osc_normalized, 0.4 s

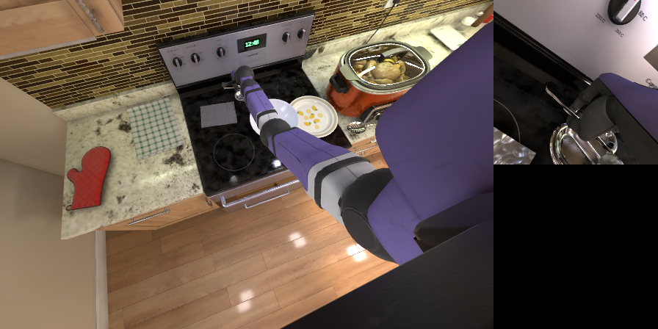R -29 -749 963, 3 -13 -99, -17 -98 13, 0, tips 15 39 121, 22 52 120, 5 50 121, -8 28 64, -17 31 56. Base. Camera 179 -52 1657, -13 -34 -93, -93 37 0

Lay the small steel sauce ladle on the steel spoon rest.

[-0.008, -0.010, -0.073, 0.000, 0.000, 0.000, 1.00, 0.000, 0.000, 0.000, 0.004, -0.004, -0.006, -0.001, 0.004, 0.010, 0.000, 0.000, 0.000, 0.000, 0.000, 0.000, 0.000, 0.000, 0.000]
